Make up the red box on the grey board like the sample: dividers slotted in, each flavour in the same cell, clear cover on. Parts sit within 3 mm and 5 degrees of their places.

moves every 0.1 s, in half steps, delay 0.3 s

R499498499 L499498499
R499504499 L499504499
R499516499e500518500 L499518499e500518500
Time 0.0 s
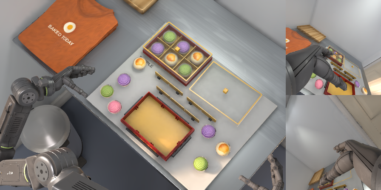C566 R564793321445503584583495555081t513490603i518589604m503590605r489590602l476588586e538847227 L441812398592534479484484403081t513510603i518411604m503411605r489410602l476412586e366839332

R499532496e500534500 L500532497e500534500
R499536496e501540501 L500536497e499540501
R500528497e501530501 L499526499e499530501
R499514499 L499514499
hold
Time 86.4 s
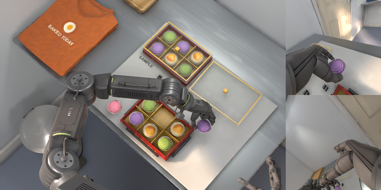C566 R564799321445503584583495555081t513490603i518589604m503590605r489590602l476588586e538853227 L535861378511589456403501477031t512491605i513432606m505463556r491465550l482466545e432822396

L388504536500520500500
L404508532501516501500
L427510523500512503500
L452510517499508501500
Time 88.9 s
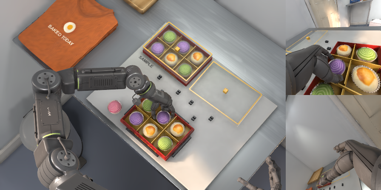C566 R563799321445503584584495555081t513490603i518589604m503590605r489590602l476588586e538853227 L501872390502589454400500496033t512493605i512431606m505463556r491465550l482466545e406816395

Lm500500504r500501502
L499494499m500500505r500502503l500500501
L499486499m500500504r500501503l500500501
L501470499r500500502l500500501
L501454499l500500501
L510444501500496500500m500500501r500500501l500500501
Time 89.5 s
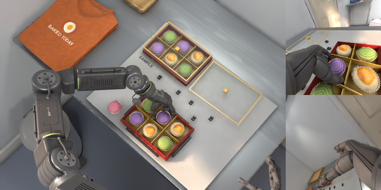C566 R563799321445503584583495555081t513490603i518589604m503590605r489590602l476588586e538854227 L501872390502589454400500496038t512495605i512427606m505463559r491467552l482466546e406816395

L523442508496490499500r500500501l500500501
L544452518493482496500t500495500i500504500l501501503
L564470527489472494500t500490500i500509500r500499501
L582488534487466493500t500489500i500510500
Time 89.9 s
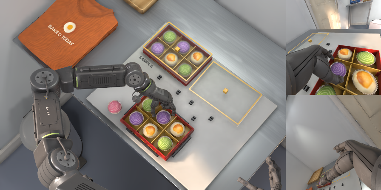C566 R563799321445503584583495555081t513490603i518589604m503590605r489590602l476588586e538854227 L501866390502589454400500495038t512495605i512427606m505463562r491467554l481466547e405814395

L594498539486460492500t501500500i500500499
L601504541486456492500t501495499i501505499m500500499r500500499l500500499
L602508542484454493500t500500499i500504500m500500501r500501500l500501500e575522501
L602510542484454493500t500496500m500500501r500501500l500501500
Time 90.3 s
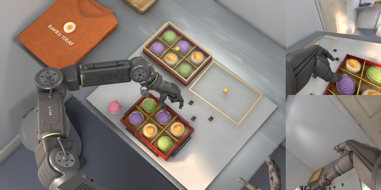C566 R563799321445503584584495555081t513490603i518589604m503590605r489590602l476588586e538854227 L511860394511586450402502482026t512487605i512435606m505464562r492466555l482467550e411816396

L602510542486454492500t500499500i500501500m500500501r500500501l500500501
L603510541484454490500t500493500i500505499m500500498r500499498l500499499
L603508541484454490500t500501500i500501500m500500499r500499500l500499500
L598508538486456492500t500497500i500505500r500500499l500500499
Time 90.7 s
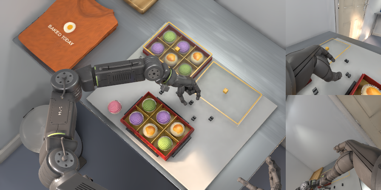C566 R563799321445503584584495555081t513490603i518589604m503590605r489590602l476588586e538854227 L529861401527581447409503458022t513485604i513438605m505464563r492467555l482468550e423820397

L589508535489460492500t499500500i500499500m500500501r500500501l501500500
L574506528490466493500
L554504522493474496500
L534502514497484497500
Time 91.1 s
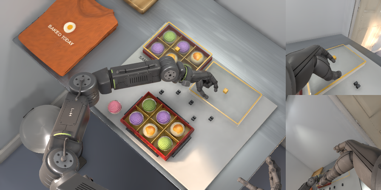C566 R564799321445503584584495555081t513490603i518589604m503590605r489590602l476588586e538854227 L546862409544574449423501436018t513482604i513441605m505464561r492466555l482467550e437824395

hold
hold
L499500499500498500500
hold
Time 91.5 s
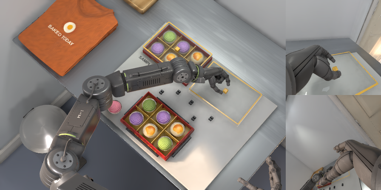C566 R564799321445503584584495555081t513490603i518589604m503590605r489590602l476588586e538854227 L557863413554570453434500425017t512481604i513440605m505464562r492466555l483467550e447825392

L499498499
hold
L499502499
L499508499
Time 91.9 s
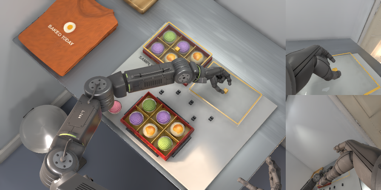C566 R564799321445503584584495555081t513490603i518589604m503590605r489590602l476588586e538854227 L558863414554570454435500424017t512482604i513440605m505464562r492466555l483467550e448825392

L497516497
L499522496500500497500
L499524496
L499524499e510506493
L499518499e508502494
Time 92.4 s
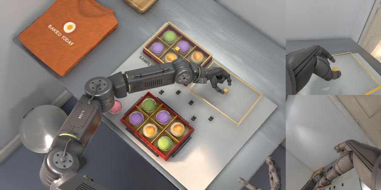C566 R564799321445503584584495555081t513490603i518589604m503590605r489590602l476588586e538854227 L558864414554570454435500424017t512482604i513440605m505464562r492466555l483467550e448825391

L499512499t501498500i500501500e507502496
L499506499t501496500i500503500
L499502499t500496500
Lt500496500i500504500
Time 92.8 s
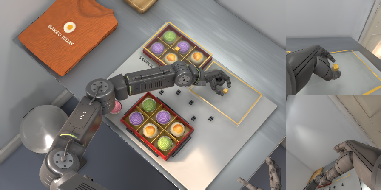C566 R564799321445503584584495555081t513490603i518589604m503590605r489590602l476588586e538853227 L558869414555569453435501424017t512482604i513440605m505464562r492466555l483467550e449827390

L497500497t500497500
Lt500497500i500504500
Lt500497500i500504500
Lt500497500i500504500
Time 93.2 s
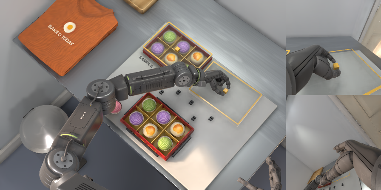C566 R564799321445503584583495555081t513490603i518589604m503590605r489590602l476588586e538854227 L558870414555569453435501424012t513477604i513443605m505464562r492466555l483467550e449827390

Lt500497500i500504500
Lt500501500i499500500
Lt500496499i500504499m500500499r500500499
Lt500491497i501509497m500500497r500500497l500500498
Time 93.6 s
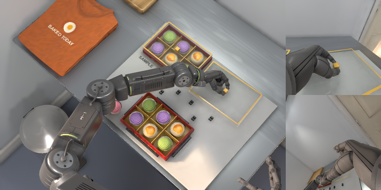C566 R564799321445503584584495555081t513490603i518589604m503590605r489590602l476588586e538854227 L558870414555569454435501424006t513474604i513447605m505464562r492466555l483467550e449827390

Lt501490497
L499494499t501490497i502509497m500500497l500500498
L499488499m500500497r500500498l500500498
L499476499r500500498
L497462497i501509497m500500497r500500498l501500498
L494450494
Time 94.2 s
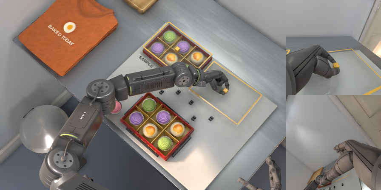C566 R564799321445503584584495555081t513490603i518589604m503590605r489590602l476588586e538854227 L558870414555569453435501424004t513473604i513449605m505463559r492466553l482467547e449827390

L487442490m500500497r500500498l500499498
L473446479
L452456466
L429470449500502500500m500499499r500499498l500499499
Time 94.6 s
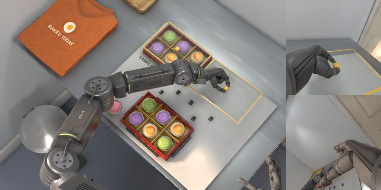C566 R564799321445503584583495555081t513490603i518589604m503590605r489590602l476588586e538854227 L558864413555569454435501424004t513473604i513449605m505463556r492466550l483467545e448825392

L409482435
L396490425
L389496421499504501500
L385498423m500500499r499499499l500500499
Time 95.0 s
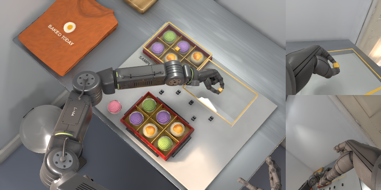C566 R564799321445503584583495555081t513490603i518589604m503590605r489590602l476588586e538854227 L550857408555569454435501424005t513473604i513449605m505463553r492466548l482465544e438821395

L381500430e388468496
L377500440500504500500
L373500450
L371500457500506500500
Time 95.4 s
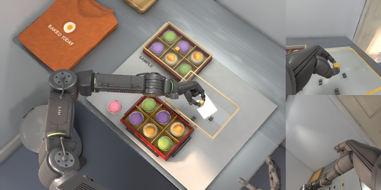C566 R563799321445503584583495555081t513490603i518589604m503590605r489590602l476588586e538854227 L532856396555570453435501424005t513473604i513449605m505462553r491465547l482465543e419820396

L373502461
L385506468
L405514474
L431518479
